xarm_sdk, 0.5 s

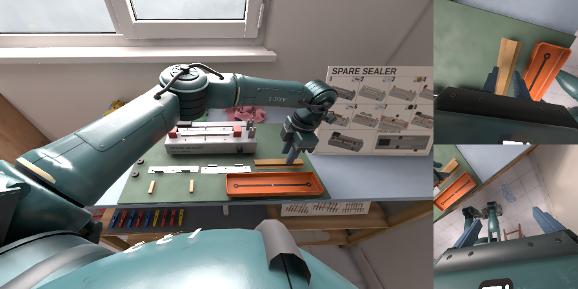R 337 -341 305, 0 1 -100, 0 -100 -1, 110. L 497 -94 53, 0 0 -100, -94 -33 0, 31. Base. Head 18 45. Camera 107 25 438, 67 22 -71, 31 -95 0
right.set_servo_cartesian([336.7, -340.9, 305.1, -179.6, 0.0, 0.0])
right.set_gripper_position(850)
left.set_servo_cartesian([496.7, -94.0, 53.2, -179.8, 0.0, -70.9])
left.set_gripper_position(242)
base.move(0.0, 0.0, 0.0)
head.move(17.9, 44.9)

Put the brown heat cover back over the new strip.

right.set_servo_cartesian([336.8, -341.0, 305.2, -179.6, 0.0, 0.0])
left.set_servo_cartesian([496.8, -93.5, 27.2, -179.8, 0.0, -70.4])
base.move(-0.1, 0.1, 0.0)
